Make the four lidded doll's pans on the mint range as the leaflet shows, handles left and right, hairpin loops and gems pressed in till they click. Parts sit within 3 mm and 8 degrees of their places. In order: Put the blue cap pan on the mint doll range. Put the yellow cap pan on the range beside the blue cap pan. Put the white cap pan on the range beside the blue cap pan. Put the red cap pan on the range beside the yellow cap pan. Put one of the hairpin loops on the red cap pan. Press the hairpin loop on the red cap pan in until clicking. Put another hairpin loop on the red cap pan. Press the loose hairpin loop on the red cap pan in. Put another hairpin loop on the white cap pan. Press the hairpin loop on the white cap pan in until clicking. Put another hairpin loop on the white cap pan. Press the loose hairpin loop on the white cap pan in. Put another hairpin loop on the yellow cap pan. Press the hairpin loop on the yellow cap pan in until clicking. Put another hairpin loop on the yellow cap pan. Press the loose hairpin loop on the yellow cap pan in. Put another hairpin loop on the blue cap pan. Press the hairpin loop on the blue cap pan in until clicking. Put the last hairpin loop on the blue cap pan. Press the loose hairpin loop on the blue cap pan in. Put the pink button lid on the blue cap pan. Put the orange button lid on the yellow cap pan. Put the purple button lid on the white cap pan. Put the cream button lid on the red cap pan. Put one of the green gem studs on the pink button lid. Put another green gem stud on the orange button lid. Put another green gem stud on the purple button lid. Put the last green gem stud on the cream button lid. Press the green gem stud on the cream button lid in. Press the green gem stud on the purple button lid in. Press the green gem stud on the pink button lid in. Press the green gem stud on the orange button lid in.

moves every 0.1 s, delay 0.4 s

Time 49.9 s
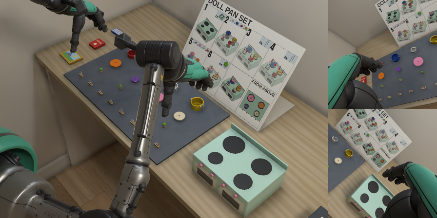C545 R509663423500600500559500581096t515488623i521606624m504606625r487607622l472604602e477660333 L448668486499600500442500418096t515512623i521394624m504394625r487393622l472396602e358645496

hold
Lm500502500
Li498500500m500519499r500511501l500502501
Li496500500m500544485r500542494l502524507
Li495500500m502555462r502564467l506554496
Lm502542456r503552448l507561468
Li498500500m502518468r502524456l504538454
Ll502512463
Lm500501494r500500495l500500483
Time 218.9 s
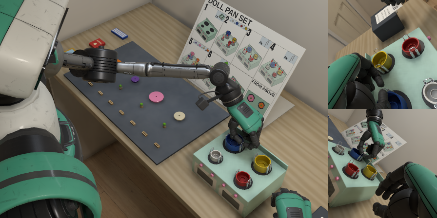C545 R568720383504587550507450586012t515533624i521560625m504561625r488561622l472563609e489702314 L556729442503600495425505566000t517464606i519444608m507457573r490460565l478461558e455685475

L499499501
L499496501
L499493500500501500500t500498500i500503500
L500493500500502500500t500496500i500505500
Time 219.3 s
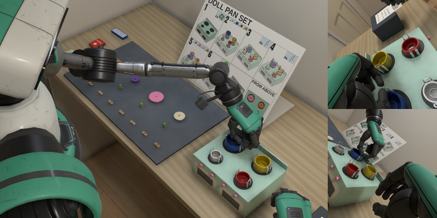C545 R568720383504587550507450586012t515533624i521560625m504561625r488561622l472563609e489702314 L555729442503600495425505566000t517463606i519443608m507457574r490460566l478461559e455685475

L501496500501503501500t500496500
L501498500501504501500t500496500i500504500
L500499500501504501500t500501500i500501500
L500500501502504501500t501498498i501504498m500500499r500500499
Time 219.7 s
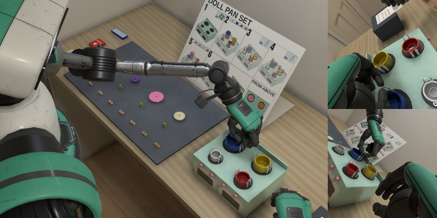C545 R568720383504587550507450586012t515533624i521560625m504561625r488561622l472563609e489702314 L555727443503600495426506567000t517463606i519443608m507457574r490460566l478461559e455685476

L500500501502504500500t501498498i501503498m500500497r500500497l501500498
L500499501501504500500t501495498i501505497
L500499501501504501500t500498499i500502499m500500497r500500497l501500497
L501499500501504501500m500500497r500499498
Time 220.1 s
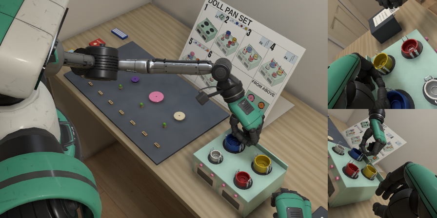C545 R568721383504587550507450586012t515533624i521560625m504561625r488561622l472563609e489702314 L555726443502600496429504570000t517459607i519447609m507457574r490460566l478461559e457684476

L501499500501504501500r500499498l500499498
L500500500501502500500m500500498
hold
hold
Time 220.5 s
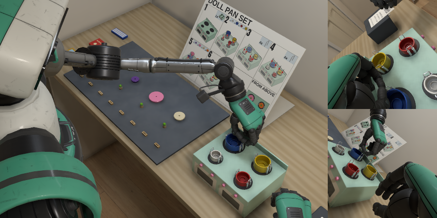C545 R568720383504587550507450586012t515533624i521560625m504561625r488561622l472563609e489702314 L555726443501600499434502575000t518459606i519448608m507457571r490460563l479461557e459683475

hold
L499502501
L499504501
L500505501
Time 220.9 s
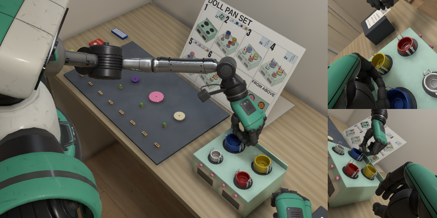C545 R568721383504587550507450586012t515533624i521560625m504561625r488561622l472563609e489702314 L555726443500600500436500577000t517460606i519448608m507456568r491459561l479460555e460682475

L501505500
L500507501t500499499
L500509501i500501500
L499510502
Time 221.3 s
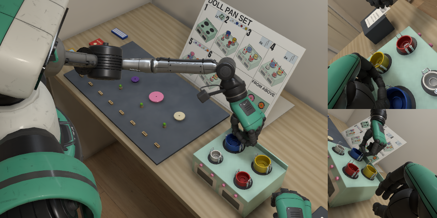C545 R568720383504587550507450586012t515533624i521560625m504561625r488561622l472563609e489702314 L555727444501600500436501577000t517460606i519448607m507456568r491459561l479460555e459682474

L499512502i500500501
hold
hold
hold
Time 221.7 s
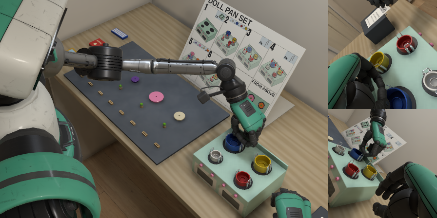C545 R568720383504587550507450586012t515533624i521560625m504561625r488561622l472563609e489702314 L556728443501600499436501577000t517460605i520449606m507456568r491459561l479460555e460682474

Li500500502
L498506501
L498501501t500499500
L499496500t500499500
L499492500i500500501
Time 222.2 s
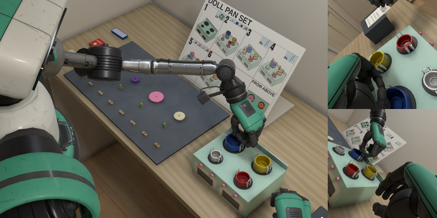C545 R568720383504587550507450586012t515533624i521560625m504561625r488561622l472563609e489702314 L556728444501600499436502577000t518460605i520449605m507456568r491459561l479460555e460683474

L500493500
hold
hold
hold
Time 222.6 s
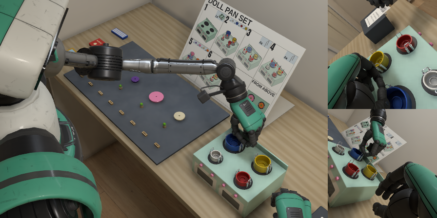C545 R568721383504587550507450586012t515533624i521560625m504561625r488561622l472563609e489702314 L555727444500600500436501577000t517460605i520448607m507457568r491459561l479460555e459682474

L498494501500498500500
L494489504500495500500t500501500i500499500m500500501r499500501l500501501
L484491511500493500500t500504501i499494500m499500504r499500502l500501503
L473496519500490500500t500507502i499492501m499500506r499499503l500501504e468503524
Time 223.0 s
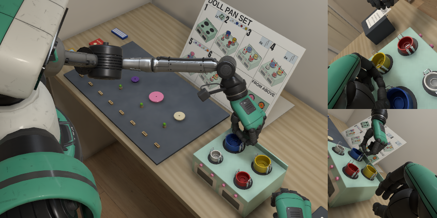C545 R568720383504587550507450586012t515533624i521560625m504561625r488561622l472563609e489702314 L555726444500600500436500577000t517460605i520448607m507457568r491459561l479460555e460682475

L464499526499487499500t500506501i498493500r500499503
L458500531499486499500i499496500r500500502
L455502533499485500500
L455504533500485500500r500501501
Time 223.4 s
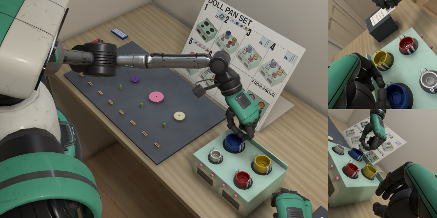C545 R568721383504587550507450586012t515533624i521560625m504561625r488561622l472563609e489702314 L551723447501600500430500571000t517462606i519445607m506457571r490459562l479461557e455682478

L456506533500485500500
L456507532499485500500r500501501
L456508532499484500500
L455509533500484500500
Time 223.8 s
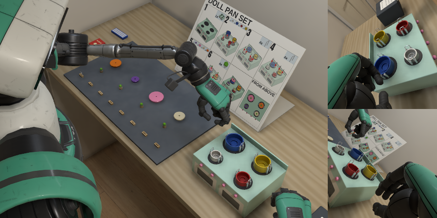C545 R568720383504587550507450586012t515533624i521560625m504561625r488561622l472563609e489702314 L532723460502600500416502554004t517467606i518439607m506457574r490459565l478461559e434683490

L455509533500485500500
L456509533500485500500
L456509532500485500500
Re501500500 L457509530500486500500e498420506
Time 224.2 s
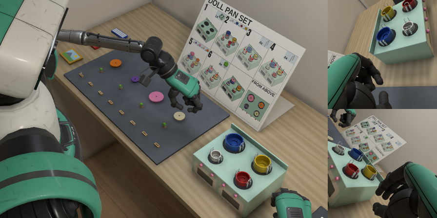C545 R568720383504587550507450586012t515533624i521560625m504561625r488561622l472563609e489702314 L511727476504600501405503530004t517467606i518439607m506457574r490460566l478461559e405669500

L456508529499486500500e498440498
L455507531499485500500
L454508531499485501500
L454510532500484501500
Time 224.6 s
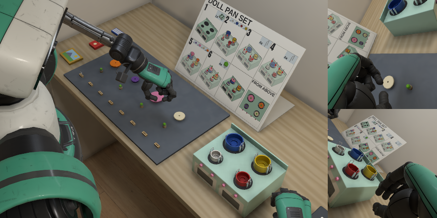C545 R568720383504587550507450586012t515533624i521560625m504561625r488561622l472563609e489702314 L494730488504600502401504511004t517467606i518439607m506457574r490460566l478461559e396646504

L454511532500484501500
L455511531500485500500
L455510531500485500500
L455509531500485500500
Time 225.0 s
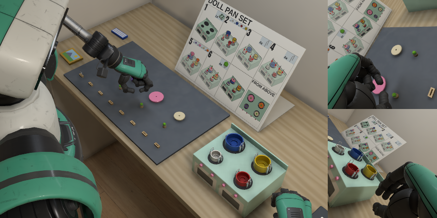C545 R568720383504587550507450586012t515533624i521560625m504561625r488561622l472563609e489702314 L476733502505600502401505489004t517467606i518439607m506457574r490460566l478461559e391628502

L455510531500484500500
L456510531500484500500
L456509532500485500500
L456508532500485500500
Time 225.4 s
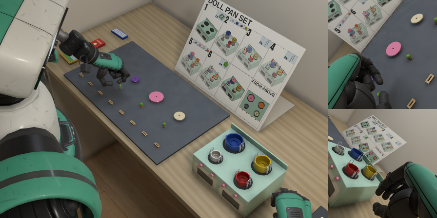C545 R568720383504587550507450586012t515533624i521560625m504561625r488561622l472563609e489702314 L456737516505600503406506466004t517467606i518439607m506457574r490460566l478461559e378628496

L458508530500486500500
L462507527501487500500
L473505520501490500500
L483503512500494500500
